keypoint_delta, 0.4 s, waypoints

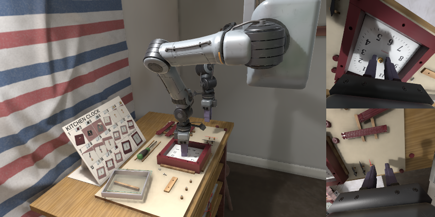R 217 581 1256, 0 100 0, 45 0 89, 26. L 65 647 1026, 0 100 0, -18 0 -98, 24. Base. Camera 697, -2 37 93, 100 6 0

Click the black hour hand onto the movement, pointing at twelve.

R497500453 L490450490505500503494500496
